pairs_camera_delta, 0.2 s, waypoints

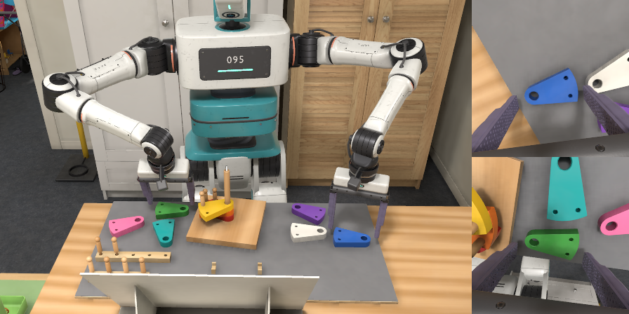R -184 121 1353, 2 61 80, -100 -1 3, 108. L 310 185 1247, 1 84 53, -95 -16 28, 108. Base. Camera 1681, -1 -85 -53

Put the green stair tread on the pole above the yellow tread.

R: position x=+0 y=+7 z=+4 rotation rx=-0.1 ry=+0.1 rz=+0.0 | L: position x=+0 y=+0 z=+0 | base forward=+0 left=+0 turn_left=+0.0
